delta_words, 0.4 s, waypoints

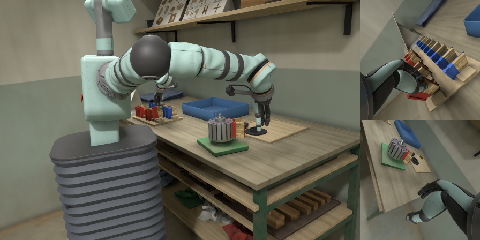R 229 262 814, 0 100 0, 48 0 88, 52, tips 13 7 105, 17 72 105, 4 72 105. L -150 357 1640, 0 100 1, 57 0 -82, 2, tips 13 -32 104, 17 -46 105, 3 -47 105. Base. Camera 1286, -2 27 96, 100 8 0

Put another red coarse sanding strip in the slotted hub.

R right 0 open 1t500500500i500500500 L right 20 up 66 near 38 tipnear 1 ccw 11 tipright 1 close 2t501487495i499508497m500505498 B500500500
